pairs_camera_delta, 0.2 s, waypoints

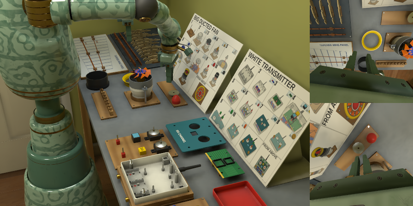R 60 -100 1738, 2 88 48, -29 46 -84, 10. L -113 -290 1868, 4 87 49, 6 49 -87, 28. Base. Camera 859, -3 -87 -49

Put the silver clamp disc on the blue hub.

R: position x=+15 y=+26 z=+16 rotation rx=+0.4 ry=+5.1 rz=+2.1 | L: position x=+0 y=+0 z=+0
